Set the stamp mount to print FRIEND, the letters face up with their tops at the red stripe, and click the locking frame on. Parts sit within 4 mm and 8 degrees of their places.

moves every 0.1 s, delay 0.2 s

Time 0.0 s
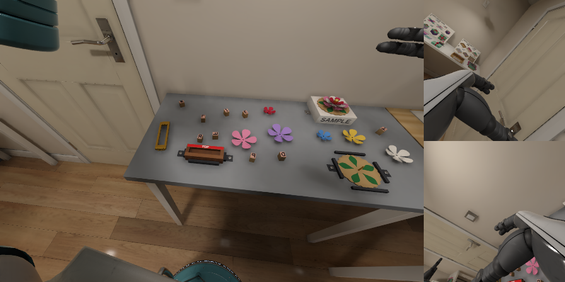C550 R568513298401495514513519597096t515488623i521606624m504606625e622573228 L436500331492510599600500508096t515512623i521394624m504394625e405473263

hold
R500498500 L500498499e501496497
R500492499e502490496 L500492498e504488492
R500484498e502480492 L499484498e506479489
R499478497501500500500e501474492 L499478498501500500500e507473488
R499474498e501471494 L500474499e506472488
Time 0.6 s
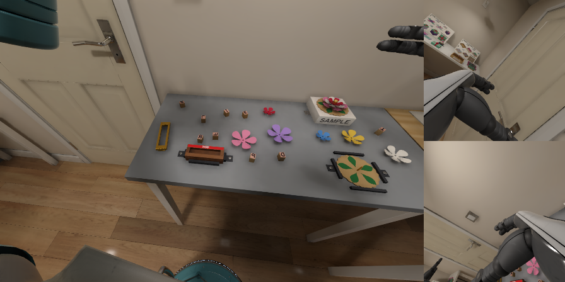C550 R568513298401495514513519597096t515488623i521606624m504606625e623572227 L437500331492510599600500508096t515512623i521394624m504394625e406472262

R500474500e501471496 L500473499e503476491
R501476501e500473496 L500476500e500478495
R500479500e499476496 L500480500e500479499
R500480500e498477495 L500481500e500480500
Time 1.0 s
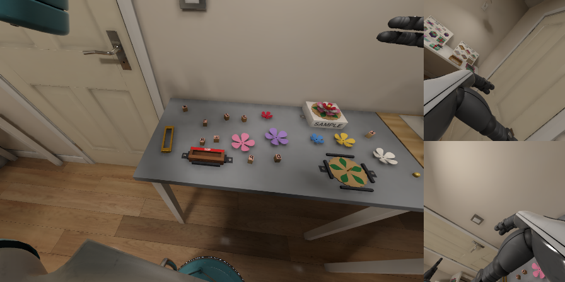C550 R569511303401494514513518598096t515488623i521606624m504606625e625570230 L438498335491509599600500509096t515512623i521394624m504394625e410471262

R500481500e498477496 L500480500e500480500
R500480500e499476496 L500479501e500480500
R500480501e499477496 L500480501e500480500
R500480501e499476497 L501480501e500480500
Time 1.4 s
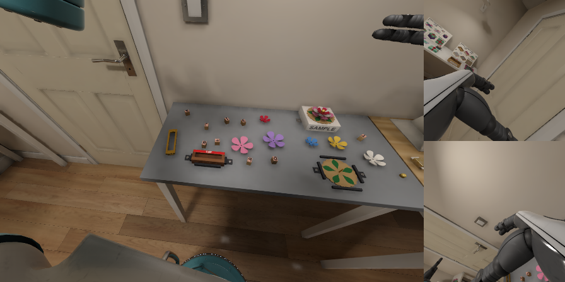C550 R570511306401495514513518598096t515488623i521606624m504606625e625569232 L439498340491509599600500509096t515512623i521394624m504394625e411471265

R500481501e499477496 L501481501e500481501
R501482501e499477496 L500482501e500481501
R501486501499500500500e498480494 L500486501499500500500e501481503
R500492501e498485494 L500492502e502486504
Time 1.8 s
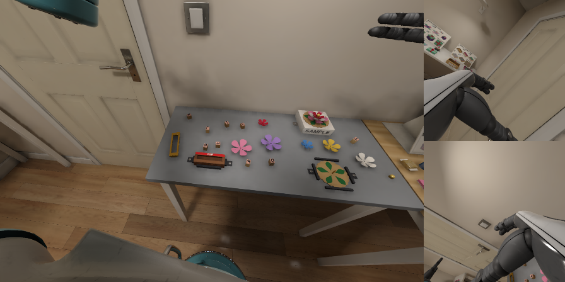C550 R571512310401494514513518598096t515488623i521606624m504606625e626567233 L440499343492509599600500508096t515512623i521394624m504394625e412471268

R500498502
hold
hold
L500499499
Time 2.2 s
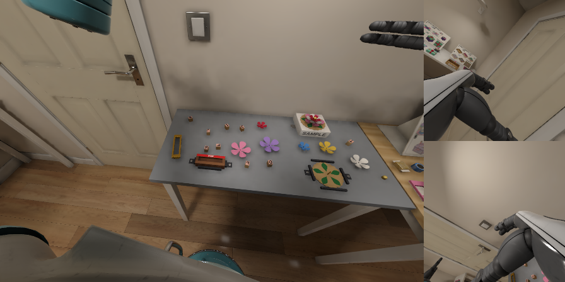C550 R572515313401495514513519597096t515488623i521606624m504606625e625568234 L440502346492510599600500508096t515512623i521394624m504394625e413472272

hold
Rm500499500
R500500500i498500500m500488501
Ri496500500m500457488
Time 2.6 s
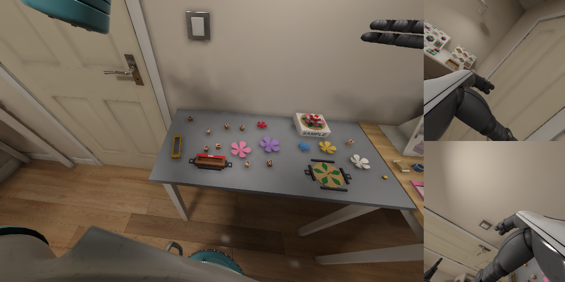C550 R572514313401495514513519597096t515488623i521606624m504606625e626568234 L440501346492510599600500508096t515512623i521394624m504394625e413472272

Ri495500500m501442464
Rm502456455
Ri498500500m502480465
hold
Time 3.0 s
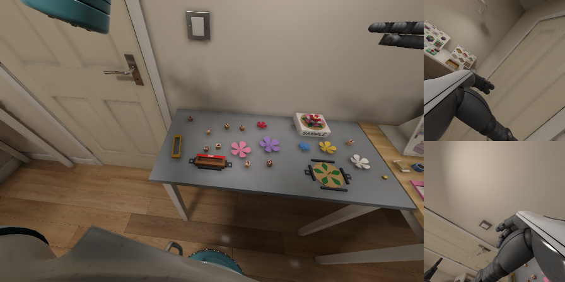C550 R572514313401495514513519597076t515488623i517605624m505554603e626568234 L440501346492510599600500508096t515512623i521394624m504394625e413472272

Rm500498493
Rm500499495
B501501503
B504504514
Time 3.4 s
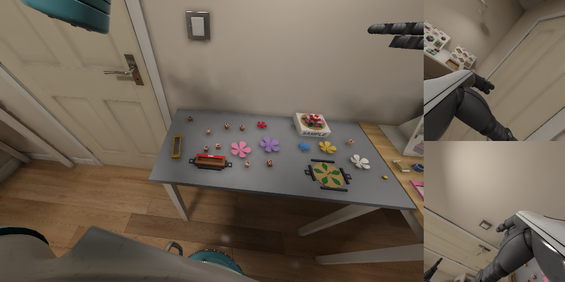C550 R572514313401495514513519597072t515488623i516605624m506544577e626568234 L440501346492510599600500508096t515512623i521394624m504394625e413472272

B509509529
B513514544
B516518556
B518520564
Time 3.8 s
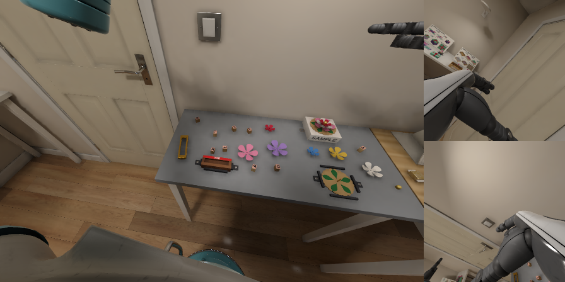C550 R572514313401494514513519597072t515488623i516605624m506543574e626568231 L440501346492510599600500508096t515512623i521394624m504394625e414472273

B519521567
B518520565
B517519559
B514516550
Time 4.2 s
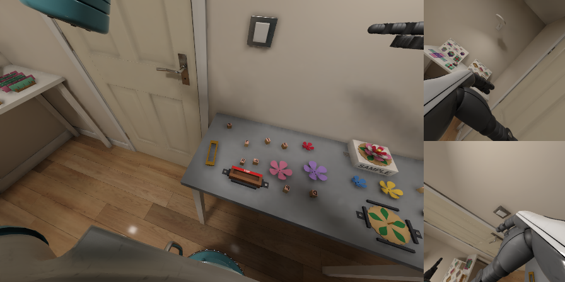C550 R572514313401495514513519597071t515488623i516605624m506543574e627568229 L440501346492510599600500508096t515512623i521394624m504394625e415472272

B511511538
B506506523
hold
hold
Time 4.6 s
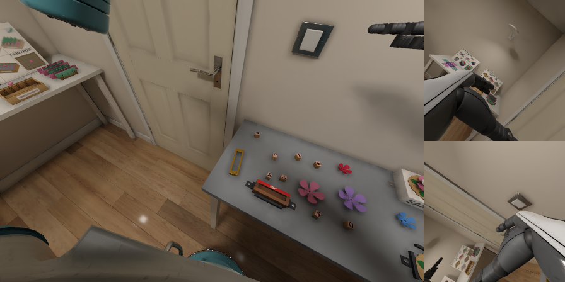C550 R572514313401495514513519597071t515488623i516605624m506543574e626568232 L441501346492510599600500508096t515512623i521394624m504394625e414472272

hold
hold
hold
hold
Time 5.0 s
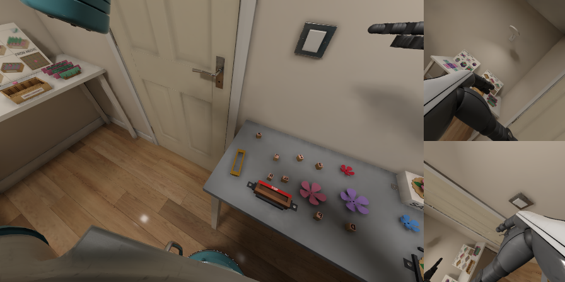C550 R572514313401495514513519597071t515488623i516605624m506543574e625568234 L441501346492510599600500508096t515512623i521394624m504394625e413472272

hold
R501495498499499506500t500504501i500497501
R502490496498497513500t500509501i499491501
R505484494497496521500t500511501i500489501
R508480493496495526500t500513500i500488500
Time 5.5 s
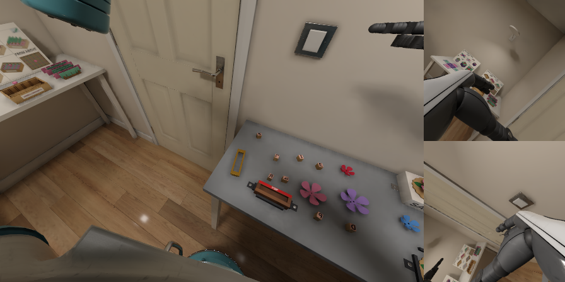C550 R572513313401491514512520597070t515489623i516605624m506543574e625568234 L440501346492510599600500508096t515512623i521394624m504394625e413472272

R512479493496495529500t500512500i500487500
R516479494495495530500t500512500i500487500
R520481495495494531500t500514500i500487500
R523483495494494531500t500513500i500489500
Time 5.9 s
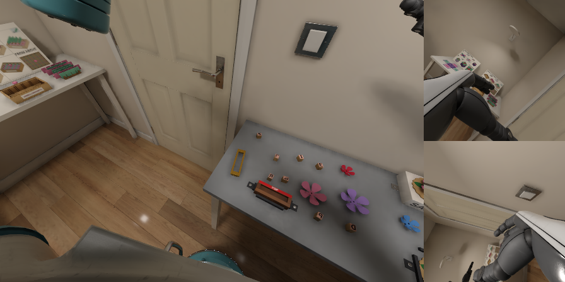C550 R576504310410458509497526596047t515504624i515589625m506543574e622574234 L440501346492510599600500508096t515512623i521394624m504394625e413472272

R527485496494495530500t500504500i500496500
R530488497494495530500t501515498i501484498m500500498
R533492498494494530500t500501500i500498500m500501500
R535495499494494530500t500499500m500500501
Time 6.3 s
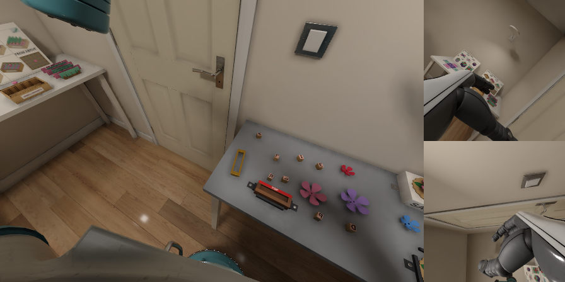C550 R587495307437423508476528593027t515517624i515576625m506543574e617581233 L440501346492510599600500508096t515512623i521394624m504394625e413472272

R536499500494495530500t499497501m500500501
R537503500493495530500
R538506500493494529500
R539509501494494529500
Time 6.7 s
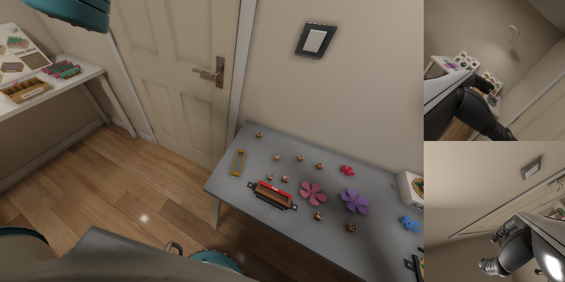C550 R603492307476404512457522588023t515520624i516573625m506543574e613586231 L440501346492510599600500508096t515512623i521394624m504394625e413472272

R539514502494495529500
R539518502494495529500
R538521501494495529500
R536525501494495530500
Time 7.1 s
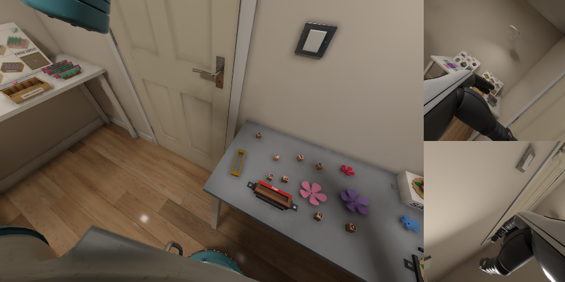C550 R622496308517404521443508582023t515521625i515573625m506543574e612589226 L440501346492510599600500508096t515512623i521394624m504394625e413472272

R534528501494495529500
R533531501494495529500
R532534500495496529500
R529536499495496529500
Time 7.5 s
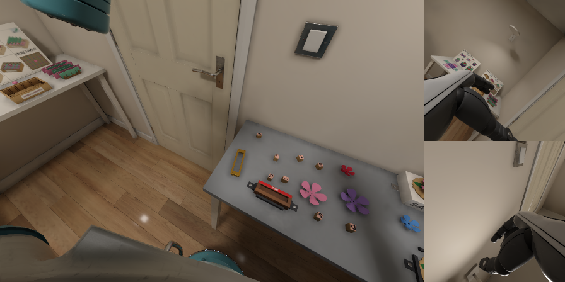C550 R639507309554422532438489577023t515521625i515573625m506543574e612590219 L440501346492510599600500508096t515512623i521394624m504394625e413472272

R526539499495496529500
R522538498495497527500
R513524498497498517500
R504508499
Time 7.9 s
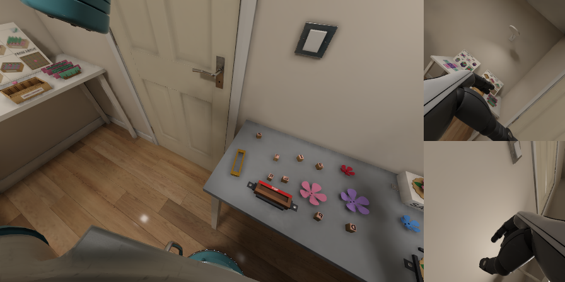C550 R651522309576449540441470575023t515521625i515573625m506543574e613589210 L440501346492510599600500508096t515512623i521394624m504394625e413472272

R501501500
hold
R501503500499500502500
R507518498498499512500
